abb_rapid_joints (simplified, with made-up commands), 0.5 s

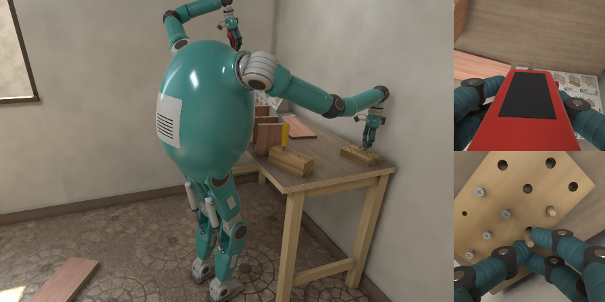R joints 59 32 0 43 26 -98 -43, 586 -406 830, 1 0 -100, 80 59 0, 0, tips 0 -7 144, 12 9 147, -12 1 143. L joints 131 94 -92 106 -71 94 115, 421 352 1230, 31 3 -95, 21 97 10, 35, tips 0 25 144, 12 -26 146, -12 -26 146. Torso joints 485. Base. Camera -680 -908 1325, 58 70 -41, 77 -64 1
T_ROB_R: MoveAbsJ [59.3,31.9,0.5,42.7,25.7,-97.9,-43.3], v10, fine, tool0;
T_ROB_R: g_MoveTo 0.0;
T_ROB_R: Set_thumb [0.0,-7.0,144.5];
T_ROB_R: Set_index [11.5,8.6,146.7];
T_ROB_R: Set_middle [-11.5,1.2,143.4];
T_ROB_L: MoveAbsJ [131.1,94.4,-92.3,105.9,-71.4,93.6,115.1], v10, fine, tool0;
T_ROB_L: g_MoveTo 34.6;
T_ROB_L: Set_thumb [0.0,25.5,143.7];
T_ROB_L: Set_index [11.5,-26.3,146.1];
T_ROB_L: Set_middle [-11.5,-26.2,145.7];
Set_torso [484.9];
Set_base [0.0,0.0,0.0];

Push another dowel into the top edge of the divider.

T_ROB_R: MoveAbsJ [60.4,39.4,-20.4,42.8,46.7,-92.9,-36.6], v200, fine, tool0;
T_ROB_R: g_MoveTo 0.2;
T_ROB_R: Set_thumb [0.0,2.8,139.2];
T_ROB_R: Set_index [11.5,-6.3,139.7];
T_ROB_R: Set_middle [-11.5,-2.8,141.6];
T_ROB_L: MoveAbsJ [131.0,94.3,-92.3,105.8,-71.3,93.6,115.1], v10, fine, tool0;
T_ROB_L: g_MoveTo 19.7;
T_ROB_L: Set_thumb [0.0,-18.7,118.6];
T_ROB_L: Set_index [11.5,12.6,128.2];
T_ROB_L: Set_middle [-11.5,13.7,125.7];
